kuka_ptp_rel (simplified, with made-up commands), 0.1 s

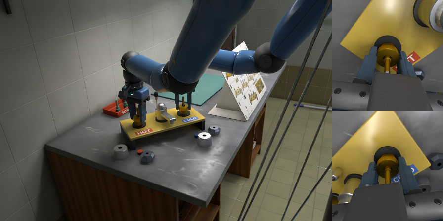R joints -19 24 70 0 -94 64, 554 -55 95, 0 0 -100, -71 -71 0, 38. L joints -9 30 60 0 -90 -64, 605 137 95, 0 0 -100, -95 -31 0, 38. Torso joints 786. Base. Camera -223 631 601, 71 -54 -45, -63 -78 -5

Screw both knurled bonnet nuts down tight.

R: PTP_REL {A1 0.01, A2 0.03, A3 -0.06, A4 0.03, A5 0.01, A6 11.07}
R: GRIP(28.8)
L: PTP_REL {A1 0.01, A2 0.03, A3 -0.06, A4 -0.01, A5 0.03, A6 -11.11}
L: GRIP(28.8)
